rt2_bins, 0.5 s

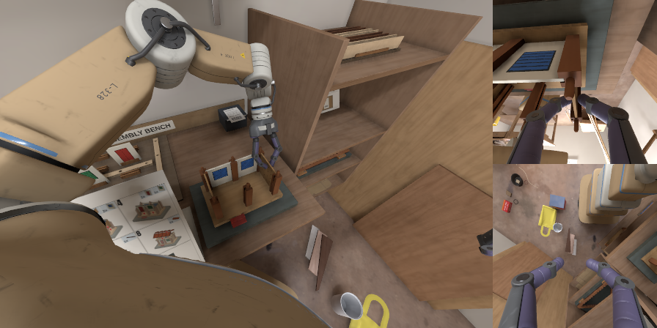R 293 -296 287, -1 0 -100, 1 100 0, 34, tips 0 -25 146, 0 25 147. L 432 113 138, -35 -34 -87, 75 -66 -4, 7, tips 0 13 146, 0 -11 147. Base. Head 25 50. Camera 90 31 551, 58 27 -77, 42 -91 0

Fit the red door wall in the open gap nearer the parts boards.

0 128 128 128 128 128 128 186 128 128 128 128 128 128 146 155 171 133 122 177 211 128 130 128 128 126 128 128 128 128 128 128
